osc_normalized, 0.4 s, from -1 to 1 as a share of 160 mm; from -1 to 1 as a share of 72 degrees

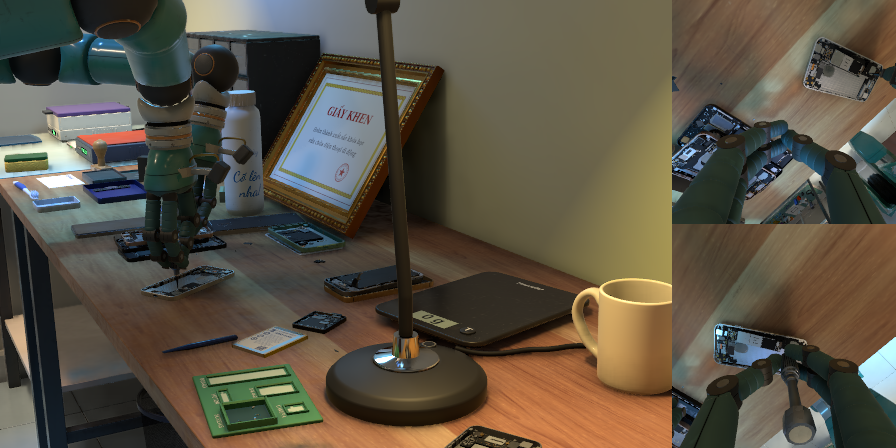R 504 -100 53, 1 0 -100, -71 -70 -1, 3, tips 0 -9 145, 12 9 146, -12 13 145. L 562 48 56, -29 -12 -95, -70 -65 29, 0, tips 0 6 145, 12 -4 146, -12 -3 146. Base. Camera 172 -1256 391, 43 87 -25, 90 -45 -2

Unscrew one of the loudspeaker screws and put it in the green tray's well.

[0.001, 0.001, 0.025, 0.000, 0.000, 0.000, 1.00, 0.000, 0.000, 0.000, 0.000, 0.000, 0.000, 0.000, 0.000, 0.000, 0.000, 0.000, 0.000, 0.000, 0.000, 0.000, 1.00, 0.000, 0.000, 0.000, 0.000, 0.000, 0.000, 0.000, 0.000, 0.000, 0.000, 0.000, 0.000]
